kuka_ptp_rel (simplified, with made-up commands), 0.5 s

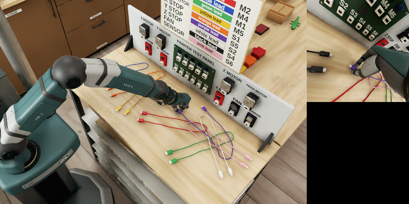R joints -68 43 89 10 0, 289 617 15, 0 0 -100, 37 93 0, 2, tips 13 34 125, 16 56 126, 7 45 63. Torso joints 611. Base. Camera 731 16 1009, -44 43 -78, 71 71 -1

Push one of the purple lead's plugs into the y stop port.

PTP_REL {A1 1.34, A2 0.38, A3 1.78, A4 -4.91, A5 23.23}
GRIP(0.1)
SET_thumb({thumb_x 1.1, thumb_y -2.3, thumb_z 0.4})
SET_index({index_x -0.6, index_y 2.1, index_z 0.6})
SET_middle({middle_x 0.0, middle_y -1.0, middle_z 3.5})
